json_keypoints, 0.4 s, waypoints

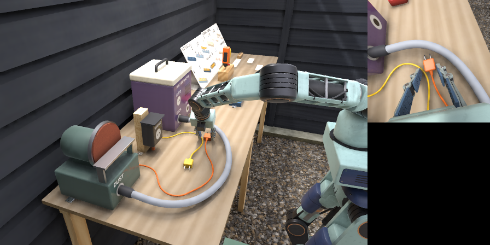R 565 -128 885, 1 -50 -86, -100 -2 0, 47. Base. Camera 355 913 1558, 25 -83 -50, -96 -28 -1
{"arm": {"points": [564.7, -67.5, 988.5, 598.7, -127.1, 884.6, 532.1, -128.4, 884.9]}, "base": [0.0, 0.0, 0.000]}

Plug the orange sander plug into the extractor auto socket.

{"arm": {"points": [564.9, -67.3, 988.3, 576.2, -127.4, 884.6, 555.1, -127.8, 884.6]}, "base": [-0.1, 0.0, 0.000]}
